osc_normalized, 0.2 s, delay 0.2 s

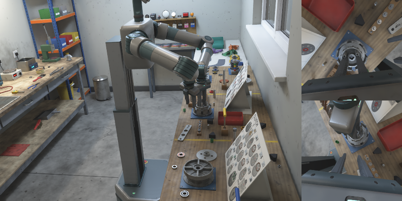R 379 -108 129, 0 38 -92, 80 -56 -23, 46. L 449 -1 73, 1 0 -100, -71 -71 -1, 30. Base. Camera 543 -1889 953, -22 89 -40, 98 20 -10

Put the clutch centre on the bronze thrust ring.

[0.000, 0.000, 0.000, 0.000, 0.000, 0.000, 0.29, 0.000, 0.000, 0.000, 0.000, 0.000, 0.000, 0.71, 0.000, 0.000, 0.000]
